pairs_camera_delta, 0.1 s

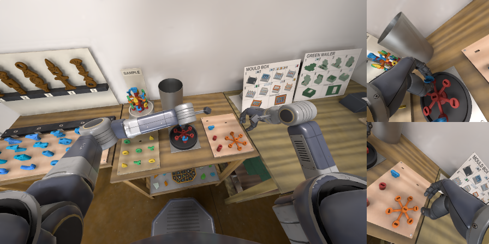R 304 15 600, 0 62 79, -18 -77 61, 33, tips 14 23 125, 24 70 126, 7 71 125, -10 40 66, -22 39 60. L -8 11 664, 0 62 78, 26 76 -60, 17, tips 15 -31 124, 23 -62 125, 7 -64 124, -10 -40 59, -21 -40 54. Base. Head -3 52. Camera 594, 0 -62 -79

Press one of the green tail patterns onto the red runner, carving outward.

R: position x=+0 y=+0 z=+0 grip=-1 thumb thumb_x=+0 thumb_y=+0 thumb_z=+0 index index_x=+0 index_y=+0 index_z=+0 middle middle_x=+0 middle_y=+0 middle_z=+0 ring ring_x=+0 ring_y=+0 ring_z=+0 little little_x=+0 little_y=+0 little_z=+0 | L: position x=+0 y=-1 z=-1 grip=+2 thumb thumb_x=+0 thumb_y=+1 thumb_z=+1 index index_x=+0 index_y=-2 index_z=+0 middle middle_x=-1 middle_y=+0 middle_z=+1 ring ring_x=+0 ring_y=+0 ring_z=+3 little little_x=+0 little_y=+0 little_z=+5 | base forward=+0 left=+0 turn_left=+0.0
